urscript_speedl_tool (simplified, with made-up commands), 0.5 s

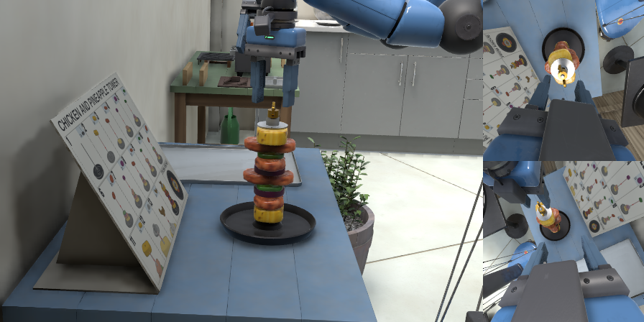R 42 146 1244, -15 83 -54, -96 0 27, 69. L 64 217 1091, 0 100 -1, 87 -1 -49, 50. Base. Camera 474, 1 30 96, 100 -3 0

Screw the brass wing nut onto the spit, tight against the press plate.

right: speedl(in_tool([0.000, 0.000, 0.000, 0.00, 0.00, 0.00]), a=5)
right: rq_move(69)
left: speedl(in_tool([-0.188, 0.068, -0.010, 0.00, 0.00, 0.00]), a=5)
left: rq_move(119)
set_base([0.000, 0.000, 0.000])
